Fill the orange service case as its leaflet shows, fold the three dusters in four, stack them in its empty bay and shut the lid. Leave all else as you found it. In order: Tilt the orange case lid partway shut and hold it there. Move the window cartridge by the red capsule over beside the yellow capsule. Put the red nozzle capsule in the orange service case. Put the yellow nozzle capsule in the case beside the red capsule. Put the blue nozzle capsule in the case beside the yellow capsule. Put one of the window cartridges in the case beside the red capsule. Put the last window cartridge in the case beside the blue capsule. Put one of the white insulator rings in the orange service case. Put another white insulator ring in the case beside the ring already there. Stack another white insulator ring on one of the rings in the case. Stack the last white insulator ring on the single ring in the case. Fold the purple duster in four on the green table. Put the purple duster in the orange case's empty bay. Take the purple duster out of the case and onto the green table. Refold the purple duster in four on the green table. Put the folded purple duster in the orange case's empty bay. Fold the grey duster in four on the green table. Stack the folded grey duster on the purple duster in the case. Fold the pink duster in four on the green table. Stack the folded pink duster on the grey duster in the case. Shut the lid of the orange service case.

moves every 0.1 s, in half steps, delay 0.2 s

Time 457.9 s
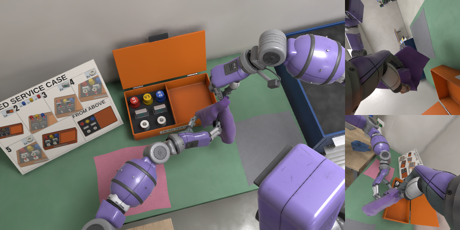C566 R536732370499600500400499493000t514539625i523550626m508549626r490543555e630697353 L527775367531531590405500533050t515486624i521420625m504420625r487421622e452750270

hold
hold
hold
hold
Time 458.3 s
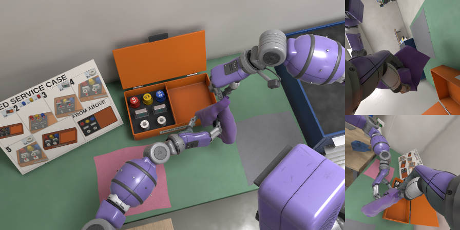C566 R536732370499600500400499493000t514539625i523550626m508549626r490543555e630697353 L527776367531531590405500533050t515486624i521420625m504420625r487421622e452750270

hold
hold
hold
hold
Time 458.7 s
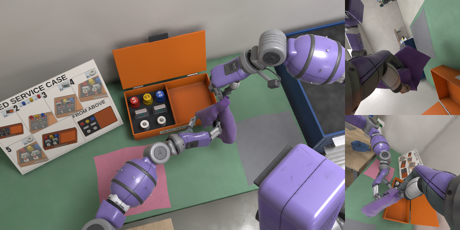C566 R536732370499600500400499493000t514539625i523550626m508549626r490543555e630697353 L527775367531531590405500533050t515486624i521420625m504420625r487421622e452750270

hold
hold
hold
hold
hold
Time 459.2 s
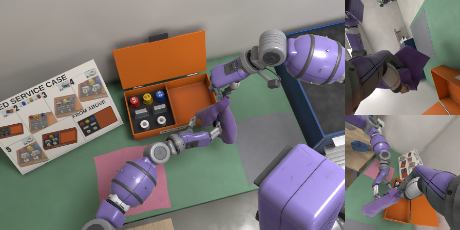C566 R536732370499600500400499493000t514539625i523550626m508549626r490543555e630697353 L527775367531531590405500533050t515486624i521420625m504420625r487421622e452750270

hold
hold
hold
hold
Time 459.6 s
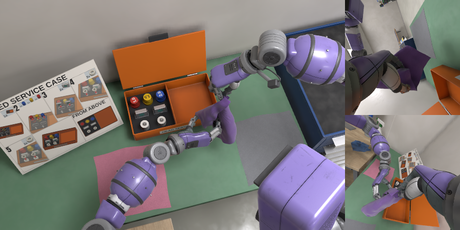C566 R536732370499600500400499493000t514539625i523550626m508549626r490543555e630697353 L527776367531531590405500533050t515486624i521420625m504420625r487421622e452750270

hold
Lt500495500i500505500m500505500r500505500
hold
Lt500495500i500505500m500505500r500505500
Lt500496500i500504500m500505500r500505500
Lt500496500i500504500m500505500r500505500
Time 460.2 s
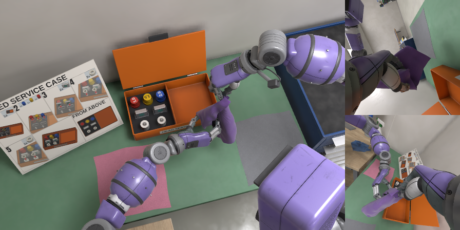C566 R536732370499600500400499493000t514539625i523550626m508549626r490543555e630697353 L527776367531531590405500533040t515481624i521426625m504425625r487426622e452750270

Li500504500m500505500r500505500
Lt500496500i500504500m500505500r500505500
Lt500496500i500504500m500505500r500505500
Lt500496500i500504500m500505500r500505500
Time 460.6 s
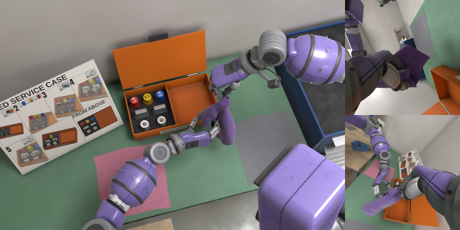C566 R536732370499600500400499493000t514539625i523550626m508549626r490543555e630697353 L527776367531531590405500533030t515477624i521431625m504432625r487432622e452750270

Lt500496500i500504500m500505500r500505500
Lt500496500i500504500m500505500r500505500
Lt500496500i500504500m500505500r500505500
Lt500496500i500504500m500506500r500505500
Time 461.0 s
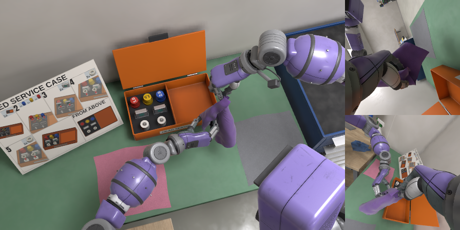C566 R536732370499600500400499493000t514539625i523550626m508549626r490543555e630697353 L527776367531531590405500533020t515472624i521436625m504438625r487439622e452750270

Lt500496500i500504500m500506500r500505500
Lt500496500i500504500m500506500r500505500
Lt500495500i500504500m500506500r500506500
Lt500495500i500504500m500506500r500506500
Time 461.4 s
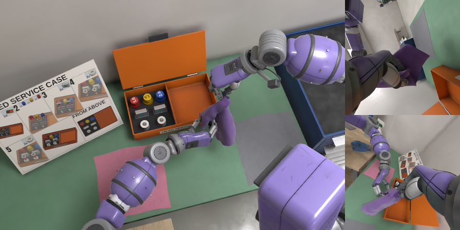C566 R536732370499600500400499493000t514539625i523550626m508549626r490543555e630697353 L527775367531531590405500533011t515468624i521440625m504444626r487444622e452750270

Lt499495500i500505500m500506500r500506500
Lt499495500i500505500m500506499r500505500
Lt500495500i500505500
Lt500494500i500505500
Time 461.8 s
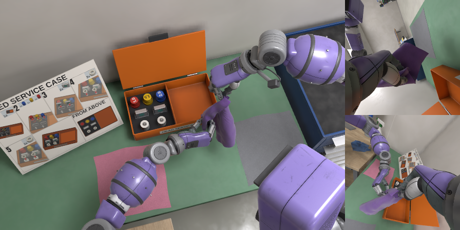C566 R536732370499600500400499493000t514539625i523550626m508549626r490543555e630697353 L527776367531531590405500533000t515463625i521445626m504451626r487451622e452750270

Lt500492499i500506499
Lt500497499i500507498
Lt501490497m501504498
Lt501484495i499508497m501506497
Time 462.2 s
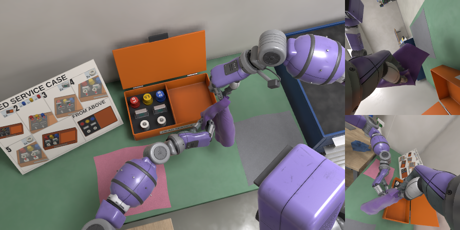C566 R536732370499600500400499493000t514539625i523550626m508549626r490543555e630697353 L527776367531531590405500533000t515463626i521447626m503450627r487453622e452750270

Lt502479493i499510496m501507496
L499502498
hold
hold
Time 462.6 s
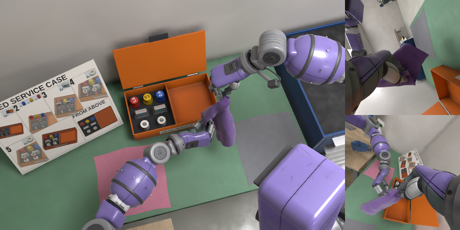C566 R536732370499600500400499493000t514539625i523550626m508549626r490543555e630697353 L527776367531531590405500533000t515462626i522448626m503450627r487453622e452750270

L499500498
Le502512496
L499502498
hold
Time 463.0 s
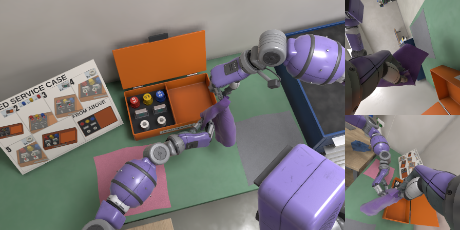C566 R536732370499600500400499493000t514539625i523550626m508549626r490543555e630697353 L526776366531531590405500533000t515462626i522448626m503450627r487453622e452751269

L499500498
hold
hold
L499500498
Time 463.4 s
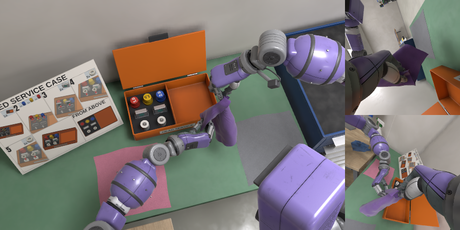C566 R536732370499600500400499493000t514539625i523550626m508549626r490543555e630697353 L526776366531531590405500533000t515462626i522448626m503450627r487453622e452751269

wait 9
R494500499 L499498488494498499500
R490500500500498500500 L497496478490496500500
R487500499 L495494472487494502500
R486502498500498500500 L498494470484494502500
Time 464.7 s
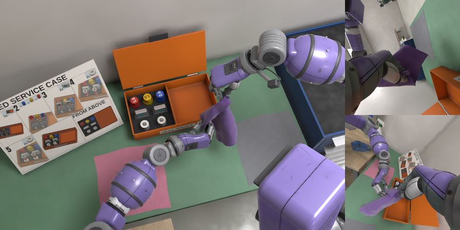C566 R535732370499600500400499493000t514539625i523550626m508549626r490543555e629697353 L526776363530534589405501531000t515462626i522448626m503450627r487453622e451749267

R484500499500498500500 L497490468483494500500
R484502499 L496488466483494500500
R484502499502498499500 L496486466481492501500
R483502500502496499500 L497486465481492501500
